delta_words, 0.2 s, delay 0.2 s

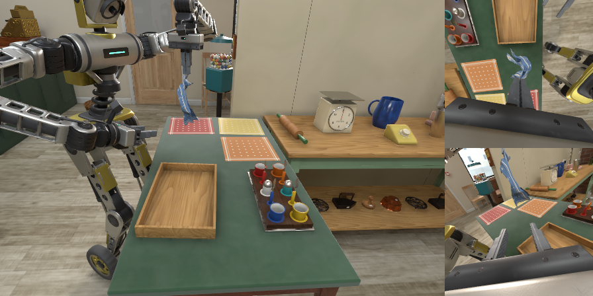R -231 327 722, 53 26 80, 83 0 -55, 47. L -120 161 894, 0 100 0, -97 0 26, 2. Base. Camera 543, 2 46 89, 100 -4 0

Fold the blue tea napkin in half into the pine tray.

R right 0 L tipaway 0 close 2 B500500500
